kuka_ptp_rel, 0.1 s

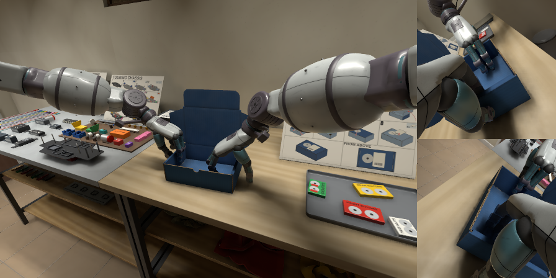R joints 90 41 -106 91 109 -46 -57, 635 -102 878, 2 -9 -100, -7 99 -9, 98, tips 22 -2 153, 29 118 154, 5 115 154. L joints 83 48 -98 91 125 -39 -70, 647 118 895, 3 -19 -98, -8 98 -19, 0, tips 23 -48 151, 24 -70 154, 9 -56 79. Torso joints 551. Base. Camera 116 -264 1279, 82 38 -43, 40 -92 -4

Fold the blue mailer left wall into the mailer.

R: PTP_REL {A1 0.03, A2 -0.02, A3 0.04, A4 -0.06, A5 0.03, A6 -0.05, A7 -0.04}
R: GRIP(99.5)
L: PTP_REL {A1 -0.04, A2 -0.14, A3 -0.12, A4 -0.24, A5 0.21, A6 0.08, A7 -0.29}
L: SET_thumb({thumb_x -4.2, thumb_y 0.6, thumb_z 0.7})
L: SET_index({index_x -0.1, index_y 2.2, index_z -1.6})
